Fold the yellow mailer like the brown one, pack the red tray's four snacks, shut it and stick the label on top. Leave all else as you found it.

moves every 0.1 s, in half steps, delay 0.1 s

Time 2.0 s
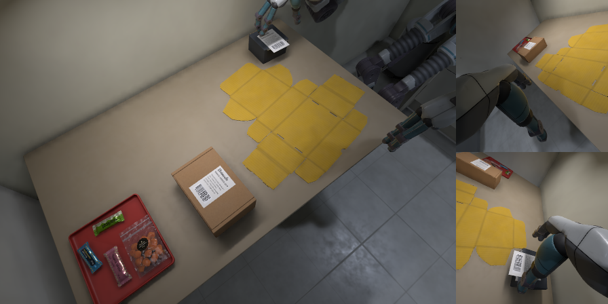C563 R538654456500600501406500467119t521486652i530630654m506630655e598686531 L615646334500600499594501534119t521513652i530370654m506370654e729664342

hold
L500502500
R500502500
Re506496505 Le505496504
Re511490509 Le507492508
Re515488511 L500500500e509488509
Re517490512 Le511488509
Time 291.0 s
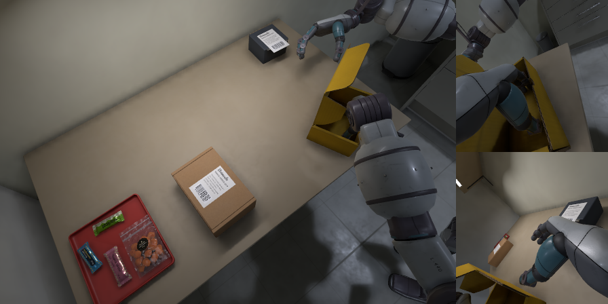C563 R572661426469530410407508535095t521500653i530616654m506616655e713638413 L594688368491599505454500411091t521498653i530386654m505386655e606647235

R506502501500502500500t500504500i500495500m500497500 Lt501497501
R522500495t500506500i500493500m500495500 L499528497
R536500492501504503500t500506500i500493500m500495500 L499526497497500501500i501500501
R540498490501506503500t500506500i500493500m500495500 Lt502497500
R540500485501508503500t500505500i500494500m500495500 L499524497
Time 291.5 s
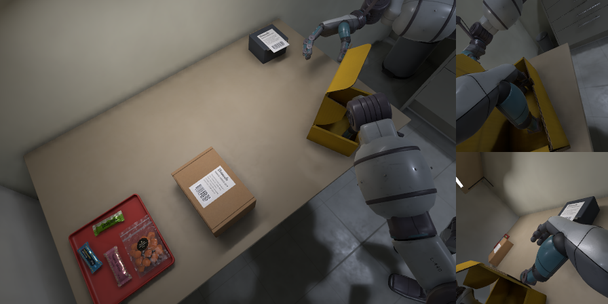C563 R578660424466531411408506538082t522507653i530607654m506610655e724640414 L594688368491599505454501411091t521498654i530387655m505386655e606647235

R538500480501510503500t500505500i500494500m500495500e576504511 Lt501498500i500502500m500501500
R536500475501512503500t500504500i500494500m500495500e576500511 Lt501494501i500504500m500502500
R533500467501512503500t500504500i500494500m500495500e572500506 Li500505500
R526500461500512504500t500503500i500495500m500495500e565502503 L498524499t501495501i500503501
R520502456500512504500t501503500i500495500m500495500 Lt501496500i500502500
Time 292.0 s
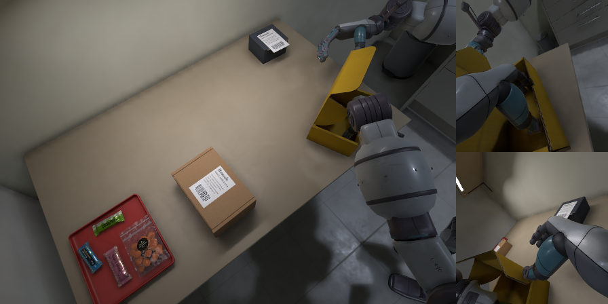C563 R587659417456532416412503547061t520518653i530598654m506602655e742641416 L594688369491599506454501411090t521499653i530388655m505388655e606647235

R512502455501512503500t501502500i500495500m500495500
R505502456501512503500t501502501m500495500 Lt501495500
R497502459500510500500t501502501i500496501m500495500
R488502464497504497500t501502501i500496501m500495500 Lt501496501i500501501m500499500
R481498469496500494500t501503500i500495500m500495500
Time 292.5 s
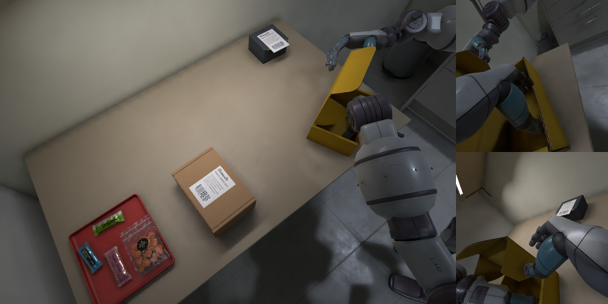C563 R588659406448532420416501555049t520524653i530592655m506595655e750639417 L594688368491599505454501411090t521499653i529387654m505388655e606647235

R478500472496498494500t501504500i500493500m500495500 Lt501497501
R479502479498498495500t501504500i500493500m500495500
R480500486497498497500t501499500i500494500m500495500 Lt501495500i500502500
R481502489497498497500i500493500m500495500 Lt501493500i500503500m500501500
R481502489497498497500i500493500m500495500 Lt501492500i500504500
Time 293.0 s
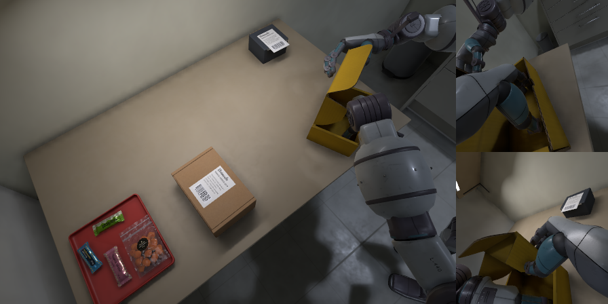C563 R584658401451531418415506553038t520526653i530582655m506587655e746637418 L594688368491599505454501411091t521498653i529387655m505387655e606647235

R481502489498498495500i500494500m500495500 Lt501493501i500503501
R483502490498498495500i500493499m500495500 Lt501495501
R484502493497500497500i500493500m500495500 Li500502501
R486504496497500497500i500497500m500495500 Lt500497500i500501500m500499500
R487504499i500501500m500495500 Lt500498500
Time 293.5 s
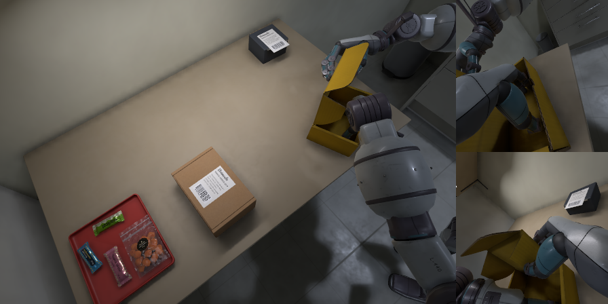C563 R581658398453531417415510552031t520525653i530573655m506580655e742637419 L594688368491599505454501411089t521497653i529387655m505388655e606647235

R487504499499498497500m500495500 Lt500497500
R487506499m500495500 Lt500498500
R487504499499500497500m500495500e489492504
R489504499499500497500m500495500
R489502499499500497500m500494500 Lt501499500i501500500
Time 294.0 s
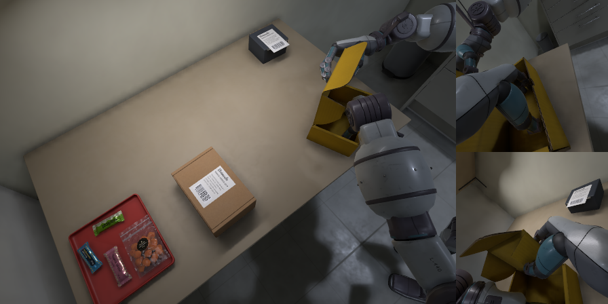C563 R578658397455531416415512551028t521524653i530574655m506572655e739636419 L594688368491599505454501411090t521498653i529387655m505387655e606647235

R489506499m500494500
R493504501499500497500t501505500i500498500m500499500
Rt501510499i500496499m500500499
Rt501514498i500493498m500499498
Rt501513498i500493498m500497498
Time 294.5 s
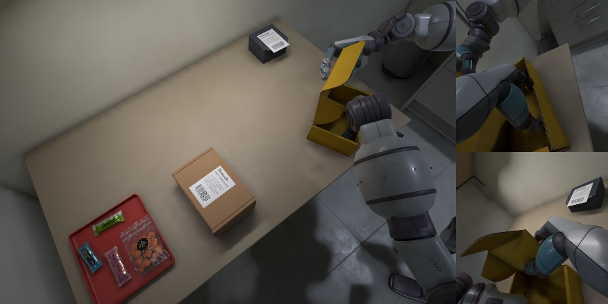C563 R577658397456531416415514550018t521531653i530570654m506568654e737636419 L594688368491599505454501411090t521498653i530387654m505387655e606647235

Rt500508498m500496498
Rt500507499i499494499m500492498
hold
Rt500505499i500496499m501493498
Rt500508499i500496499m501493498
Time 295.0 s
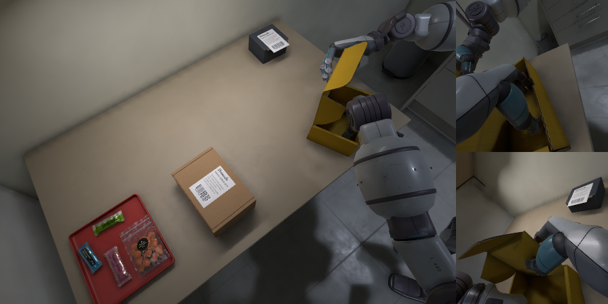C563 R577658397455531416415514550007t521537652i530564653m506565654e737635419 L594688368491599505454501411090t521498653i530387654m505387655e606647235

Ri500496499m501493497
Rm500493497
Rt500510498i500495499m500492497
hold
R497504501
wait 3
R500504500499500502500t500505499i500498499m501496498
R502504501501500503500t500501500i500501500m500499500
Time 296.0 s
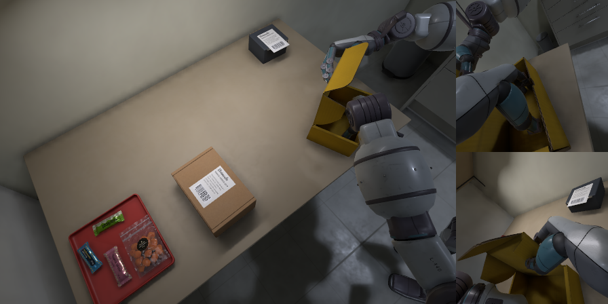C563 R577658397455531416415513550006t521536653i530562653m505564655e738636419 L594688369491599505454501411090t521498653i530387654m505387655e606647235

R504504502t500499500m500501500
R504504502502500501500i500501500
R504504502501500503500t500499500i500501500m500501500
R505502504i500502500
R505502504501502503500t500496499i500505500m500505499
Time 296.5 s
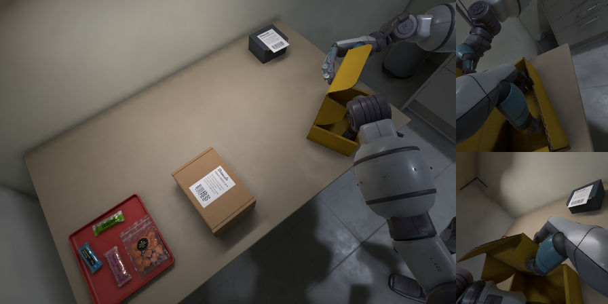C563 R579658397455531417414511551011t521533653i530564654m505566656e739636419 L594688368491599505454501411090t521498653i530387654m505387655e606647235

R505502504501502503500t500493499i500514501m500514500
R506504505501502503500t501490499i500517501m501515499
R507504508503502503500t501488499i500517500m501516498
R509504509503502503500t501486499i500514500m500513498
R511504509502502505500t500485499i500512500m500512499
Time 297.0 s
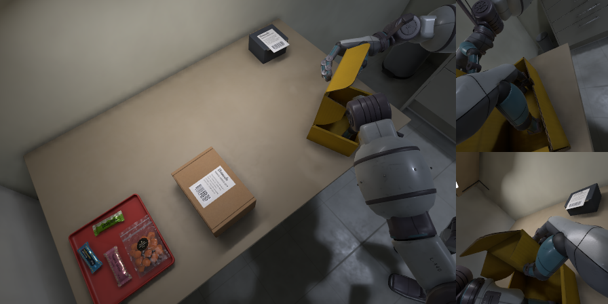C563 R581658398452532418415507552043t521520652i530584654m506585654e742637419 L594688369491599505454501411090t521498653i530387654m505387655e606647235

R513504510502502505500t500484500i500512501m500511501
R513504510502502505500t500487500m500508501
R513504519501502503500i500505500
R516508527500504500500t500503501
R516506533t500508502
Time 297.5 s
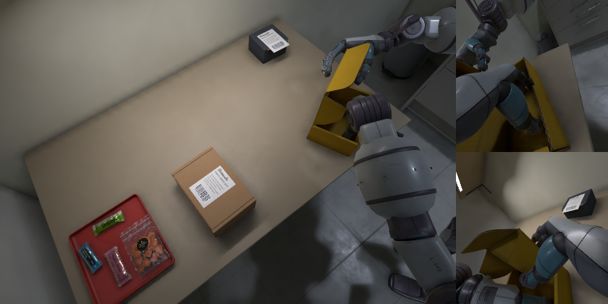C563 R585658401450532420416503554077t522501652i530598655m506598655e747638418 L594688368491599505454501411090t521498653i530387654m505387655e606647235

R516508532t500509501
R512508532500498500500
R511504534500496500500e503500499
R516498542e507494503
R522490552e513490506
